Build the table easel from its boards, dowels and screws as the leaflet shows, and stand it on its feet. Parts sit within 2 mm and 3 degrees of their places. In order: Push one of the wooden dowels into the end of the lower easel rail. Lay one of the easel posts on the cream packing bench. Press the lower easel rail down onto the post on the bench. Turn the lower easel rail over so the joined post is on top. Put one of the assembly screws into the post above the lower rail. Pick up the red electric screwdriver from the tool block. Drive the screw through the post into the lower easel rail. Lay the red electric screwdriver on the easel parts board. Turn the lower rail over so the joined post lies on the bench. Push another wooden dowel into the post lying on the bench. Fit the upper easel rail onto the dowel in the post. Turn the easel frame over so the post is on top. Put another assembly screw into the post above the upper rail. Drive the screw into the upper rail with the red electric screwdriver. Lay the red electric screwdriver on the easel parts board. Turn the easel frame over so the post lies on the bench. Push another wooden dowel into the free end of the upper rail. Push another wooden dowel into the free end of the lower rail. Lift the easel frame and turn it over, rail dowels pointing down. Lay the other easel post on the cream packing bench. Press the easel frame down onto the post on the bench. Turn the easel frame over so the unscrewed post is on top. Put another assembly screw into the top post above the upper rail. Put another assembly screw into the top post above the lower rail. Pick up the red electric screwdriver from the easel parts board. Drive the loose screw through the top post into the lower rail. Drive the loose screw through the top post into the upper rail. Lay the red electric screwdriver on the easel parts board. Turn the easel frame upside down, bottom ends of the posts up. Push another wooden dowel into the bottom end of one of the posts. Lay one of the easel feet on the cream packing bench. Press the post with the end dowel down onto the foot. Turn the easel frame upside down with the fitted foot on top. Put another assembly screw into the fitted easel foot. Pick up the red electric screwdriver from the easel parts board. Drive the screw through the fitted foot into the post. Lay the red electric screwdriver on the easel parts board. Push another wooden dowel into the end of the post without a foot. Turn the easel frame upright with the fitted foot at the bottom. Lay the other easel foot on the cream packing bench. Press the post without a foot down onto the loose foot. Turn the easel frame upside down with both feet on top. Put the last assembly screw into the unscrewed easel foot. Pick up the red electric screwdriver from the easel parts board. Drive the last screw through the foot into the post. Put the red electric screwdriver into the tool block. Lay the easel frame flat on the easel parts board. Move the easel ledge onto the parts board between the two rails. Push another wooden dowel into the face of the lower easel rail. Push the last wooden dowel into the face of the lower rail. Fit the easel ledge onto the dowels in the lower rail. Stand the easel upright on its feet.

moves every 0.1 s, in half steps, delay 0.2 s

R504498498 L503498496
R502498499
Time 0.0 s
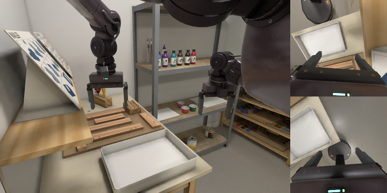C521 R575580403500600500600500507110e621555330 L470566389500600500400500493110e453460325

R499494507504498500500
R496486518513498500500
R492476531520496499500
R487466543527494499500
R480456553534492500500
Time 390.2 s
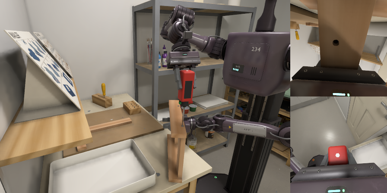C521 R539546385509583445401500485042e540497496 L526612439400501506494499400059e652597388

hold
hold
hold
hold
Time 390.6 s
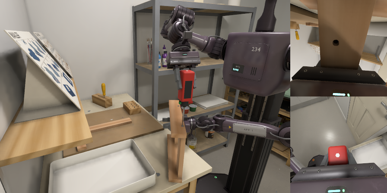C521 R540546385508583445401500485042e540497497 L526612439400501506494499400059e652597388

R497530499
hold
R500532500
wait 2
R497532499
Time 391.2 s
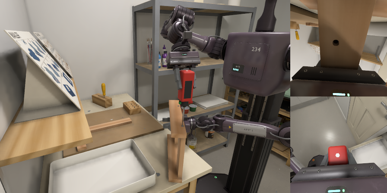C521 R540546385508583445401500485042e540497497 L526612439400501506494499400059e652597388

hold
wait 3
R499526498
R499516498
R500496500
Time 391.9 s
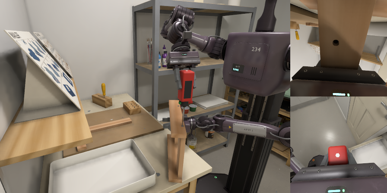C521 R539546385508583445401500485042e540497497 L526612439400501506494499400059e652597388

R500474500
R502446504 L502504499
R506428508496504500500
R508438523493494508500 L504508500500498500500
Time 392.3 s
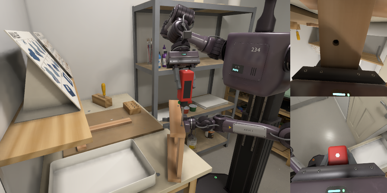C521 R538544385508585447401500486042e541494496 L526611440400501507493496400059e652597387

R505466545494480514500 L505504504
R503488566493468522500e507502569
R504506581492460527500e510512587
R508516588491456530500e514524596
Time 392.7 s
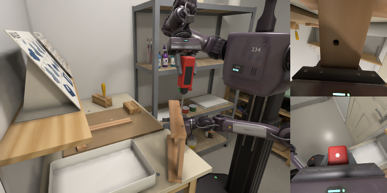C521 R539533391506582443403492478042e542492506 L526612439400502506494499400059e652597388

R507518591490454532500e521532600
R507520591490454532500e529536598
R506524589490454532500
R501530583491454534500
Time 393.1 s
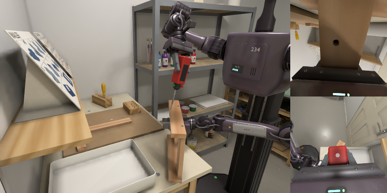C521 R540537411507579439420467449042e547499529 L526612439400502506494499400059e653597388

R493536576491456534500
R486544568489456535500
R481550562490456537500
R473558557490456537500
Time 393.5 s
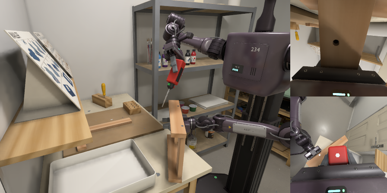C521 R538545428509576435452446431042e556509546 L526612439400502506494499400059e652597388

R468562551488456538500
R464566548489458540500
R463568546487460541500
R463568546487460541500
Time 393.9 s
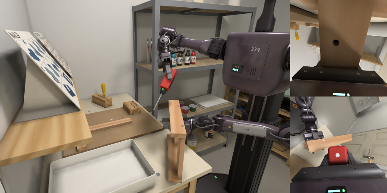C521 R531559441510572431494432427042e563517554 L526612439400502506494499400059e653597388

R464568548488460542500
R464568548488462542500
R463568546488462542500
R463566546488462542500
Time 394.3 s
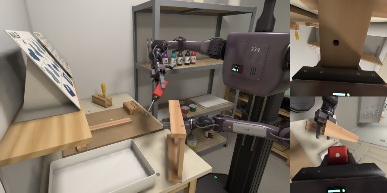C521 R522574451510568428537430439042e568521558 L526612439400502506494499400059e653597388

R465566545487462543500
R469570539487462543500
R469574532487462543500e475500479
R474576523487464543500
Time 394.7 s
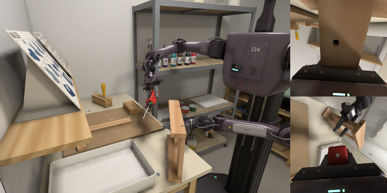C521 R514590461511564424572442462042e566523557 L526612439400502506494499400059e653597388

R476576515487466545500
R482582505487466545500
R485584497487466545500
R489582492487470541500
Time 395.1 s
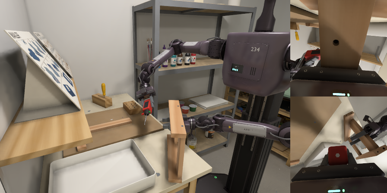C521 R507608465513559421594467490042e559525551 L526612439400502506494499400059e653597388

R490572489489476535500
R495560491492482527500
R499548494495490516500
R501536497497496508500
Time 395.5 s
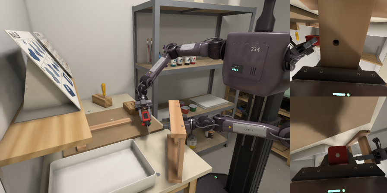C521 R504626464514556418599495513042e552533542 L526612439400502506494499400059e653597388

R502528499
R503522501
R503518501
R503512501
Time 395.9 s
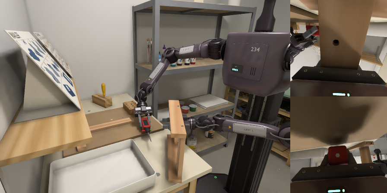C521 R504634463514555418599501517042e550537539 L526612439400502506494499400059e653597388

R504508498500500500524
hold
hold
hold
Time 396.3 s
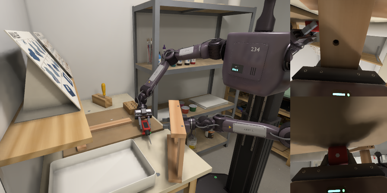C521 R504638463514555418599500517042e550539537 L526612439400502506494499400059e653597388

hold
hold
hold
hold
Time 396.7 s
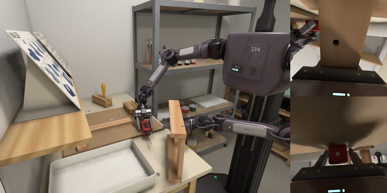C521 R504637463514555418599501517066e550539537 L526612439400502506494499400059e653597388

R503492501
R503486501
R502474499
R502464499
R501460502
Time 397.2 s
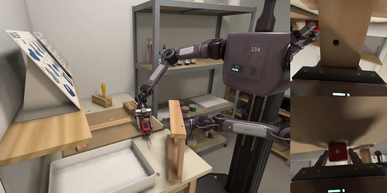C521 R504634463514555418599501517066e550537539 L526612439400502506494499400059e653597388

R503462501
R502470499
R502480499
hold
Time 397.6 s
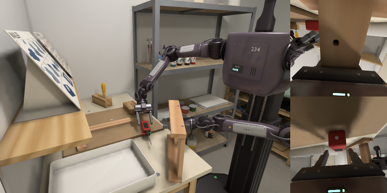C521 R504627463513555418599501517066e552533542 L526612439400502506494499400059e652597388

hold
hold
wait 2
Le473494478
Le450488461
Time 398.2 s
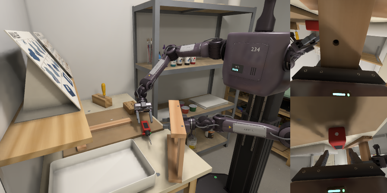C521 R504626463514555418599500517066e552532542 L526612439400502506494499400059e653597388

Le443484456
L502502504e440480459
Le436476464
Le436470468
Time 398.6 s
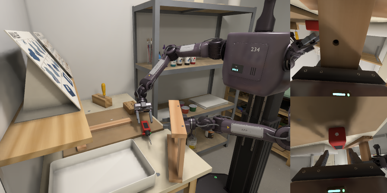C521 R504626463514555418599500517066e552532542 L526612439400502505495499400059e642594379

Le434468474
Le417456471
Le396444466
Le396444466
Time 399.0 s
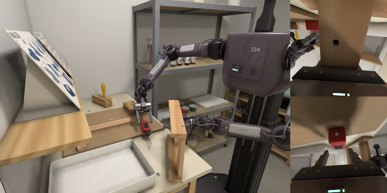C521 R504626463514555418599500517066e552532543 L526612439400502506494499400059e637592376

Le396444466
Le396444466
Le396444466
Le396444466
Le396444466
L503502501e396444466
Le299376465
Le353400482
Le393424493
Le342380517
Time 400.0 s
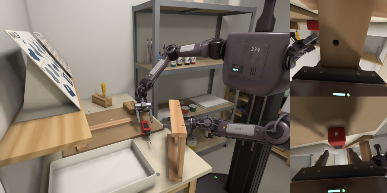C521 R503626463514555418599500517066e552532543 L526612440400502506494499400059e625586372

R502498499
hold
hold
hold
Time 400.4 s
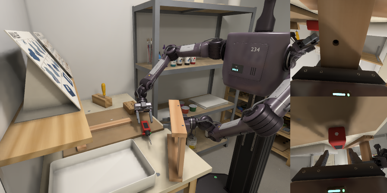C521 R503626463514555418599500517066e552532543 L526612440400502505495499400059e605571374

L502502495
R502496499 L502500495
R502490499 L502494495
R502480499500500500460 L503482494496500500500e507500483
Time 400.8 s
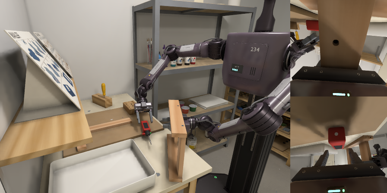C521 R504626463514555418599500517066e552532543 L526612440400502505495499400059e605571375

R504472498500500500460 L504458491502498499500e518504470
R506472499500500500460 L508432489512496498500e524506460
R505476502 L510412484521494498500e531508456
R504484500 L511402478528492497500e539514459
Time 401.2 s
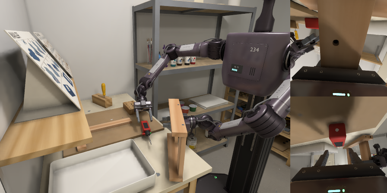C521 R503622463514555418599500517066e553529545 L526607438400502504496503400059e609572369

R502490499500500500463 L509396475530492498500e546522467
L510402472533490498500e548528479
L511414469538488500500e547532491
L513428468541488501500e549536504
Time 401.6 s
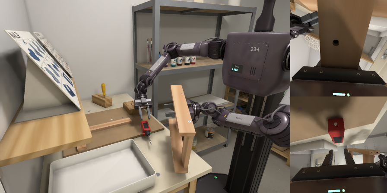C521 R504619463514555418599500517021e554529545 L528586433400504499502527404059e619578363

L514442466546488501500e549536508
L515456460548486502500e545532513
L515468460549486504500e545530517
L516480462549486504500e538524512
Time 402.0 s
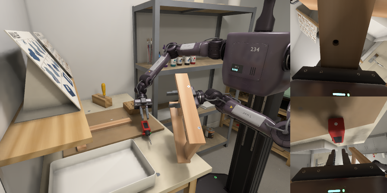C521 R504619463514555418599500517020e554529545 L530572426400505492509561421059e630585365

L516492462549486504500e528516506
L516506462550486505500e544520511
L517520459549486508500e554522512
L518530461547486507500e545514504
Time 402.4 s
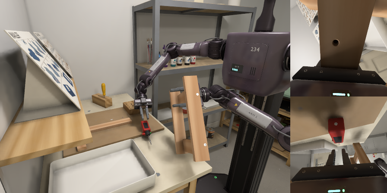C521 R504619463514555418599500517020e554529545 L533569417401505484512588454059e640590369

L515536468541488505500e530508498
L511536474531490504500
L509530482521494500500
L507522492511498499500
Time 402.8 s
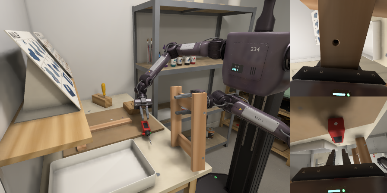C521 R504619463514555418599500517020e554529545 L536576410403504477507599490059e648592369

L505514497502498499500
L504510500
hold
L502508504
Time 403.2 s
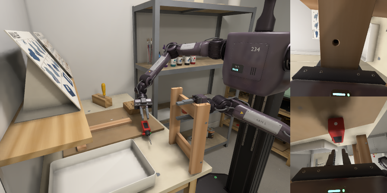C521 R504619463514555418599500517020e553529545 L537579408403505475505600499059e649592369

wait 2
L502510504
R503490501 Le503490494
R503480501e496482497 Le505480493
R502472499e495472494 Le508468494
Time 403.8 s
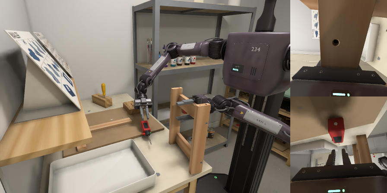C521 R504618463514555418599500517020e554528545 L537580407403505475505600500059e649592369

Re497484495 L502510504e508468494
Le508468494
Le508468494
R501500502 Le508468494
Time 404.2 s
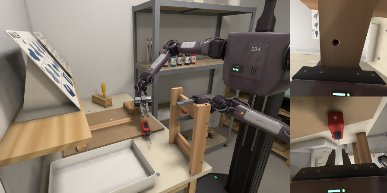C521 R504615463514555418599500517020e553525545 L537580407403505475505600500059e649592369

Le508468494
Le508468494
Le508468494
R502498499 Le508468494
Le508468494
Le508468494
Le508468494
Le508468494
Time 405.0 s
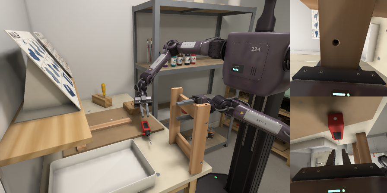C521 R504615463514555418599500517020e553525545 L537580408403505475505600500059e649592369

Le508468494
Le508468494
Le508468494
Le508468494
Le508468494
L502496499495498498500
hold
L500498500 B500500501
L501498502496500500500 B499499504
L497498504496502500500 B498498507
L493498508496504500500 B497497511
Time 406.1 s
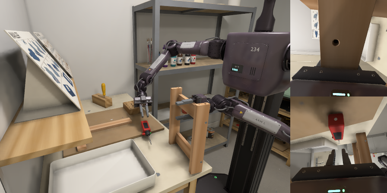C521 R504615463514555418599500517020e553525545 L536579408403505474506600499059e650593370

L490498512496504500500 B496497514
L487498514496506500500 B495496516
L485498515496506497500 B495495518
L484498517496506497500 B494494520
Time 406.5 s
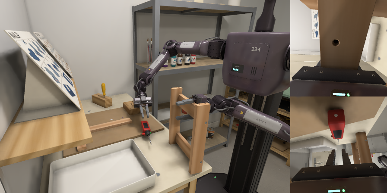C521 R504615460517555418598500520020e550525543 L537579408403505474505600499059e652592372

L483498520496508500500 B494494521
L485498519496508500500 B494494522
L484500517497508499500e485494488 B494495521
L484500517497508499500 B494495520
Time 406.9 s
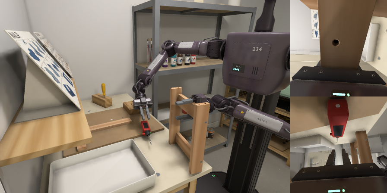C521 R505615454522555419596500526020e546525540 L537579408403505474505600498059e656592375

L488498515497506499500 B495495518
L490498515495506498500 B496495517
L489498513495506498500 B496496514
L493498508 B497497511
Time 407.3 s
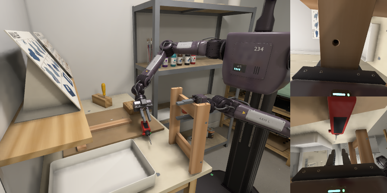C521 R507615448527555421595500532020e542525537 L537579408404505474505600499059e659591378

L498500505497502499500 B498498507
B499499504
hold
hold
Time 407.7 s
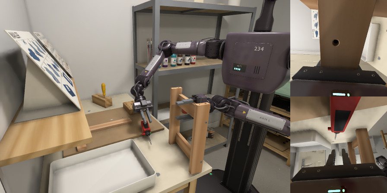C521 R507615446529555422594500535020e541525535 L537579408404505474505600499059e661591379

L503496501495498498500
R500498509504504498500
R498498517508508494500
R493498533516516487500e511502517
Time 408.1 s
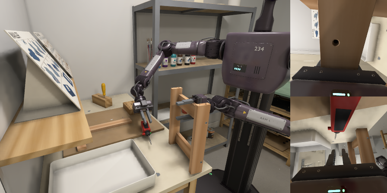C521 R507615445529555422594500535020e541524536 L537579408404505473505600499059e661591380

R488498547522522482500e517508525
R483498563528528476500e517506525
R481498571532534474500
R480498574533536473500
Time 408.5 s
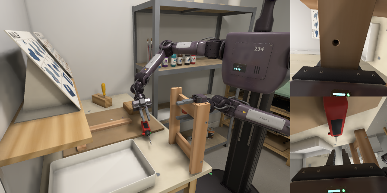C521 R505615454525563426597485520020e545525542 L537579408404505473505600499059e661591380

R480498574533536473500
R478498575533538473500
R479498576533540476500
R479498576532540479500
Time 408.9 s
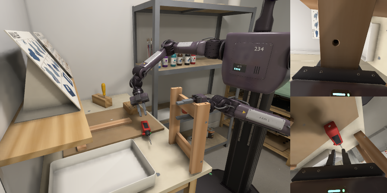C521 R499615471520575438593465487020e547523545 L537579408404505473505600499059e661591380

R479496576531542481500
R478496575529544482500
R478496575530546484500
R479496576531546486500
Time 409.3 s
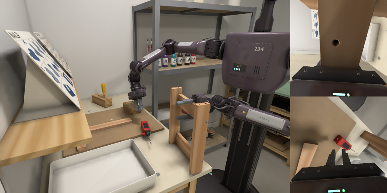C521 R494615488515586451576459450020e549523547 L537579408404505473505600499059e661591380

R479496576529546487500
R479496576527548491500
R479496576526548493500
R479496576527550495500
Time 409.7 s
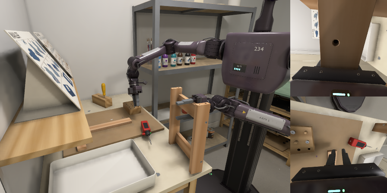C521 R488615505510594467548466419020e550522548 L537579408404505473505600499059e661591380

R479494576525550496500
R479494576524550499500
R481496576525550500500e493492490
R483496567522544500500
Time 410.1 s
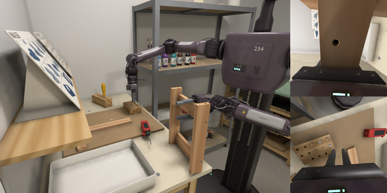C521 R482614522503598483512482402020e550522548 L537579408404505473505600499059e661591379

R487496557518536500500
R493496538513526500500
R496494522509516500500
R501496511
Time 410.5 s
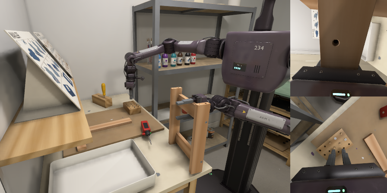C521 R478614536501600497480497402020e548521546 L537579408404504473505600498059e661590380

R504498503501502502500
hold
hold
hold
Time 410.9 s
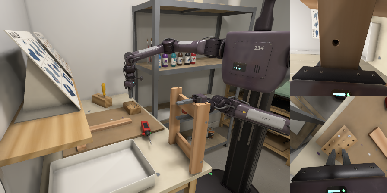C521 R478614538500600500475500403020e548521546 L537579408404504473505600498059e661590380

hold
R504496498
hold
hold
R504498498
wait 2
R504502500 L504500498496498500500
R504508500 L504502498
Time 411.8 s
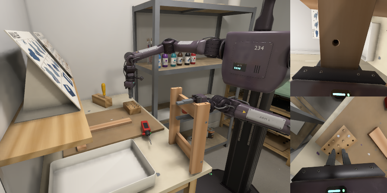C521 R477613537500600500475500403020e548521546 L537579408404504473505600498059e661590380

R506520499 L504504498
R506530499 L502508499496498500500
R504536500 L503510501
R504538500
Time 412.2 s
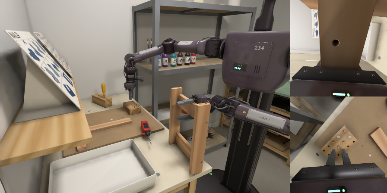C521 R478618537500600500475500403020e547522545 L537579407404504473505600499059e661590380

R504534500
R502526499 L500510504493498499500
R502516499
R502508499 L502510504
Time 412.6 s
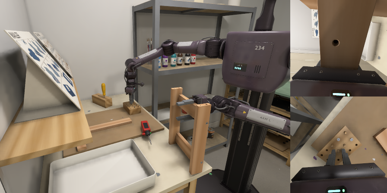C521 R478626537500600500475500403020e546524543 L537579407404504472505600499059e661590380

hold
hold
R501498502500500500480
hold
